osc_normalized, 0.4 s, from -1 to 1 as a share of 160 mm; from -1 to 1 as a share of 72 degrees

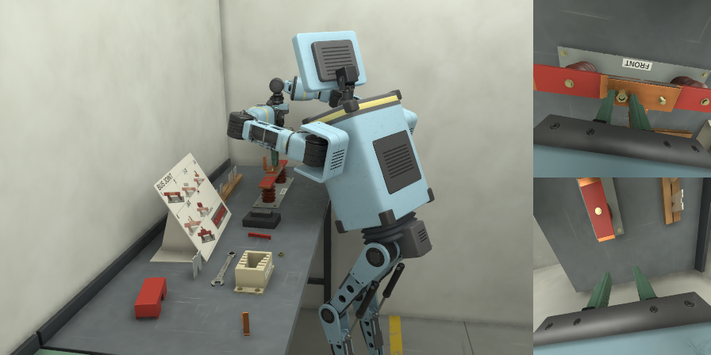R 612 -158 247, 1 1 -100, 86 52 1, 38. L 470 16 136, 0 0 -100, -45 89 0, 26. Base. Camera -1003 1587 724, 67 -68 -29, -72 -69 -4

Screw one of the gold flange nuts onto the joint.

[0.000, 0.000, 0.000, 0.000, 0.000, 0.000, 0.30, 0.000, 0.001, 0.001, -0.007, 0.001, 0.696, 0.54, 0.000, 0.000, 0.000]
